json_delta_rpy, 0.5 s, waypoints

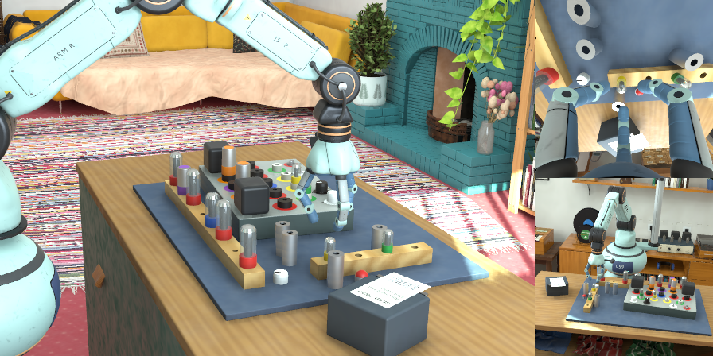R 578 -117 121, 1 0 -100, 82 -57 1, 46, tips 0 -31 146, 27 16 146, -27 15 147. Base. Camera -61 -1370 646, 36 88 -31, 93 -37 1

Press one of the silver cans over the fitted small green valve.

{"arm": {"position": {"x": -14.9, "y": -57.2, "z": -17.2}, "rotation": {"roll": -0.3, "pitch": 0.1, "yaw": -0.1}, "index": {"index_x": -0.1, "index_y": 0.2, "index_z": -0.1}, "middle": {"middle_x": -0.7, "middle_y": 0.6, "middle_z": -0.4}}, "base": {"forward": -0.1, "left": 0.2, "turn_left": 0.0}}
